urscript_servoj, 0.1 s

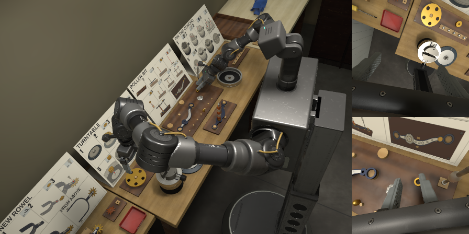R joints 64 68 -103 94 -13 -9 -98, 557 -442 922, 59 26 -77, 40 -92 0, 34. L joints 128 33 -128 95 -72 30 147, 549 315 1230, 0 0 -100, 0 -100 0, 110. Torso joints 879. Base. Camera 34 868 2261, 32 -58 -75, -93 -36 -12
servoj([1.1109, 1.1807, -1.7895, 1.6364, -0.2268, -0.1553, -1.7103]) # right
rq_move(177) # right
servoj([2.2304, 0.5723, -2.2277, 1.6609, -1.2610, 0.5165, 2.5581]) # left
rq_move(0) # left
set_torso([0.879])
set_base([0.000, 0.000, 0.0000])

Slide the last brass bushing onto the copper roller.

servoj([1.0971, 1.1592, -1.7794, 1.5940, -0.2134, -0.1770, -1.6741]) # right
servoj([2.2311, 0.5735, -2.2275, 1.6629, -1.2612, 0.5162, 2.5588]) # left
set_base([0.000, 0.000, 0.0001])
